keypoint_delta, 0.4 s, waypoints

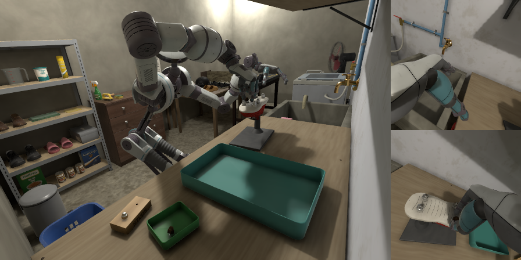R 240 243 977, 2 100 2, 66 0 -75, 11, tips 23 36 153, 24 79 154, 9 55 82. L 513 245 1363, 1 68 -73, -100 3 2, 119, tips 21 13 152, 30 -130 154, 6 -130 154. Camera 467, -3 37 93, 100 8 0

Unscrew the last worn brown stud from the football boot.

R500501502525501500474501494t499500500i499501500m500498508 L500500500
